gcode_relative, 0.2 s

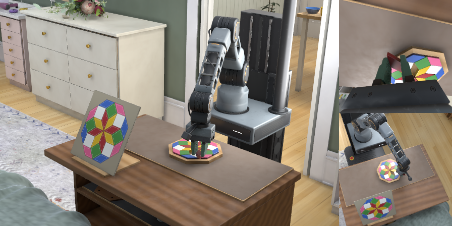R 511 199 66, 2 0 -100, 35 -94 0, 24. Camera 1816 1235 861, -69 -63 -36, -68 74 1

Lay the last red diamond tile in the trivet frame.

G91 G1 X-15.2 Y-24.2 Z-0.8 A-0.1 B0.5 C-7.8 S18.0
